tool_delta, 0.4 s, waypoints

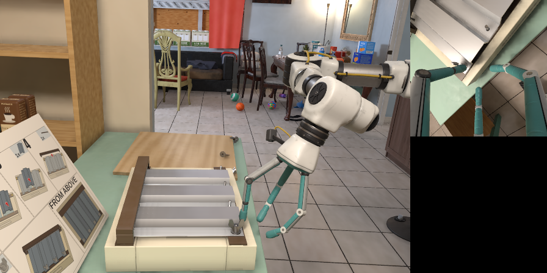R 128 401 631, -42 91 -7, 89 42 15, 56, tips 0 -36 200, 29 17 199, -29 17 199. Base. Camera 483, 1 32 95, 100 -4 0

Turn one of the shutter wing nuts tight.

R477487505500500500497t500505499i500499500m500500500 B500500500
